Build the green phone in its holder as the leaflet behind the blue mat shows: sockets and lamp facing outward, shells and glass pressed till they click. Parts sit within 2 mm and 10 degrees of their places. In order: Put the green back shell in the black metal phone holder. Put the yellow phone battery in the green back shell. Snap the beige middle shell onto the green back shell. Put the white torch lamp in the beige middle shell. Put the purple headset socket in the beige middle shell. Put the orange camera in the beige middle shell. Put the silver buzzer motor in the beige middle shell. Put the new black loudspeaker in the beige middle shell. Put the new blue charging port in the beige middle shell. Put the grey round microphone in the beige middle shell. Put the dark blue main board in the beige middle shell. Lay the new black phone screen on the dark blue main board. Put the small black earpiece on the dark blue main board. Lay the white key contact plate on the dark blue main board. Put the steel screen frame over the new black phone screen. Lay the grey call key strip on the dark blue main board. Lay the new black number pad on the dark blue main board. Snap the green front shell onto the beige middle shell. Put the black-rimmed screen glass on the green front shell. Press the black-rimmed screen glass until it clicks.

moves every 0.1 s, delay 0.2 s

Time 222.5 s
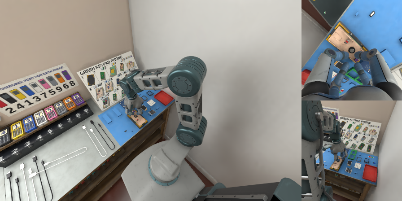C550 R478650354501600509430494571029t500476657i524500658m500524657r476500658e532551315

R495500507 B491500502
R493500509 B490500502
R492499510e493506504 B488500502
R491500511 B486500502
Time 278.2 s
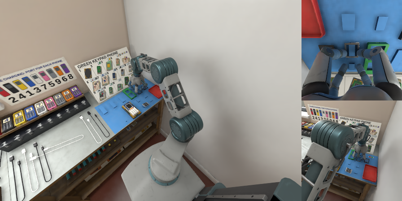C550 R474659417488599512401488500044t500468658i533500658m500531657r470500658e518570352

hold
Ri496500499
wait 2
R500498500
R500496499
R498491494
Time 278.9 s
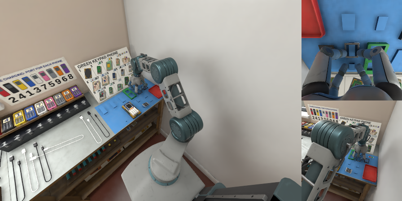C550 R474659417488599512401488500043t500468657i533500658m500530657r471500657e518570351

R496487487
R493484478
R490483472
R488484465
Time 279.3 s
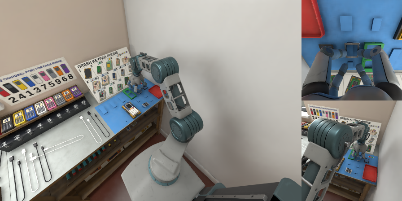C550 R473655414488599512401488500043t500468657i533500658m500530657r471500657e519568349

R486488461
R486493459
R486498458499501500500
R486501459
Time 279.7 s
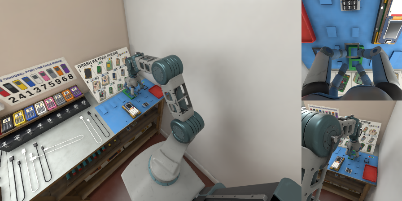C550 R469649400488598513401488500043t500468657i533500658m500530657r471500657e520561339

R487503462
R489504468
R491505474
R494503482
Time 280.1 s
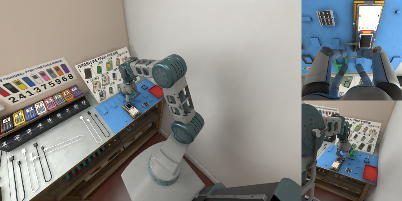C550 R463649383488598513401488501043t500468657i533500658m500530657r471500657e521557330

R496502488e500502494
hold
hold
hold
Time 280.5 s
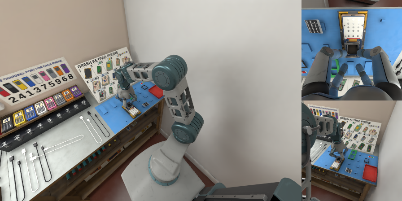C550 R460650374488598513401488501043t500468657i533500658m500530657r471500657e520556327

R500502500
R500503500
R500505500
R500506500
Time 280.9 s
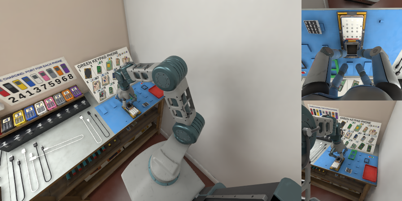C550 R460650374488599512401488501043t500468657i533500658m500530657r471500657e520556327

R500505500
hold
hold
hold
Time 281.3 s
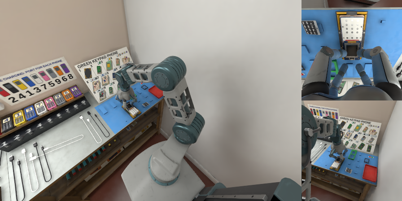C550 R460653374488599512401488501043t500468657i533500658m500530657r471500657e520557327

hold
Rt500501499i498500499m500501500r499500500
Rt500499500i500500499m500503501r496500501
Rt500497500i501500500m500505501r494500501
Ri502500500
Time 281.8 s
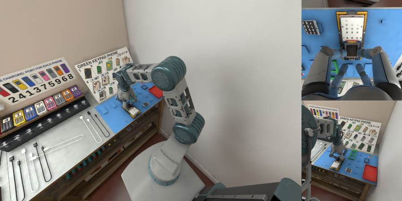C550 R460653374488599512401488501044t500468657i533500658m500530657r470500657e520557327

Rr497500500
Ri501500500
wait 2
R500498500
R500496500
R500493500
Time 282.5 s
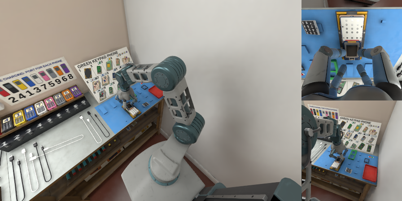C550 R460653374488599512401488501051t500465657i535500657m500535657r465500657e520557327

R500490500
R500491500
R500494500
R499497500
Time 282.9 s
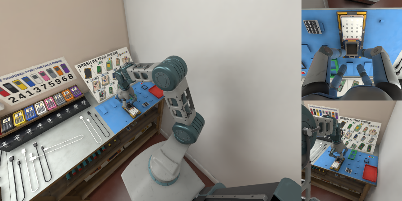C550 R460650374488599512401488501051t500465657i535500657m500535657r465500657e521556326

hold
hold
hold
R502499505500503500500t500512500i488500500m500488500r512500500
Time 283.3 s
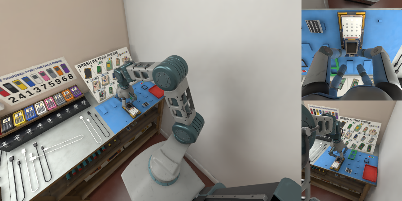C550 R460648374488599512401488501051t500465657i535500657m500535657r465500657e521556326

R505498511500507499500
R508497521500512499500t500512500i488500500m500488500r512500500
R510496530500517499500t500503499i495500498m500495498r505500498
R513496539499523499500t500511495i483500492m500483492r517500492
